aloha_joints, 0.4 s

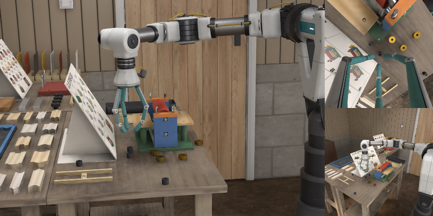R joints 88 26 -85 68 -96 92 119, 640 -90 100, -1 -2 -100, -22 98 -1, 31, tips 0 -22 200, 19 11 199, -18 11 200. Torso joints 331. Base. Camera 753 1628 588, -13 -96 -24, -99 14 -2
[1.540, 0.460, -1.491, 1.186, -1.668, 1.598, 2.071, 0.18, 0.000, -0.022, 0.200, 0.019, 0.011, 0.199, -0.018, 0.011, 0.200, 0.331, 0.000, 0.000, 0.000]

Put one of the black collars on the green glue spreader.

[1.462, 0.441, -1.511, 1.154, -1.707, 1.505, 2.028, 0.18, 0.000, -0.022, 0.200, 0.019, 0.010, 0.199, -0.018, 0.011, 0.199, 0.331, 0.000, 0.000, 0.000]
